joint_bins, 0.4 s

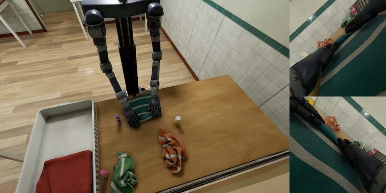R joints 12 9 -28 61 11 -8 -7, 566 -92 761, 40 11 -91, 88 23 41, 29, tips 56 104 74, 27 143 97, 4 153 102, -18 145 97, -40 123 85. L joints 65 7 -89 70 -21 -11 31, 526 81 769, 39 -11 -91, -88 24 -41, 30, tips 55 -104 75, 26 -144 96, 5 -153 102, -17 -145 98, -40 -123 85. Torso joints 670. Base. Camera 1045 -125 1733, -58 15 -80, 26 96 -1

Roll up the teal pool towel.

130 118 130 139 124 124 125 78 128 128 129 128 128 128 128 128 128 128 128 128 128 128 128 128 128 128 128 128 128 128 80 128 128 128 128 128 128 128 128 128 128 128 128 128 128 128 128 128 128 128
